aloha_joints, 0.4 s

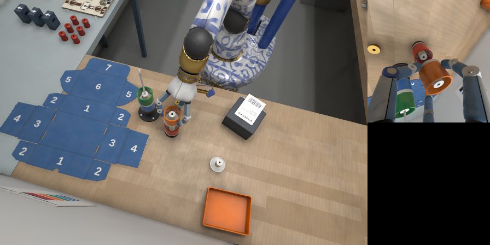R joints 12 9 10 115 -5 30 4, 547 -25 125, 44 -3 -90, 90 -4 44, 50, tips 0 -26 146, 32 18 146, -32 18 146. Torso joints 415. Base. Camera 797 107 718, -37 -14 -92, -46 88 5
[0.212, 0.161, 0.183, 2.008, -0.093, 0.525, 0.077, 0.35, 0.000, -0.026, 0.146, 0.032, 0.018, 0.146, -0.032, 0.018, 0.146, 0.415, 0.000, 0.000, 0.000]

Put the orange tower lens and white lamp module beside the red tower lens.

[0.202, 0.192, 0.175, 2.043, -0.111, 0.457, 0.097, 0.25, 0.000, -0.018, 0.143, 0.018, 0.012, 0.142, -0.018, 0.013, 0.142, 0.415, 0.000, 0.000, 0.000]
